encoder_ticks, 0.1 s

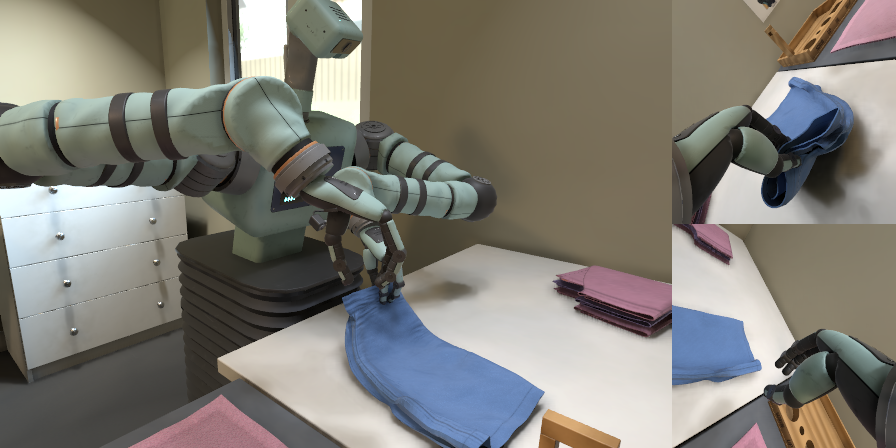R joints 56 94 -29 120 107 -65 34, 517 -281 202, 8 4 -100, 86 50 9, 24, tips 13 21 104, 18 58 105, 3 58 105. L joints 85 19 -72 122 77 -134 141, 404 -88 84, 14 -3 -99, -95 27 -14, 1, tips 13 -29 105, 18 -42 106, 3 -42 106. Torso joints 149. Base. Camera 800 -628 366, -66 71 -23, 73 69 1
2691,3119,1720,3408,3270,1312,2437,24,13,21,104,18,58,105,3,58,105,3019,2260,1226,3437,2925,529,3651,1,13,-29,105,18,-42,106,3,-42,106,149,0,0,2048

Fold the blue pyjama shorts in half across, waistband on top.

2690,3119,1720,3408,3270,1313,2437,24,13,21,104,18,58,105,3,58,105,3044,2269,1276,3393,2972,558,3598,0,17,-60,90,15,-21,94,4,-31,99,149,0,0,2048
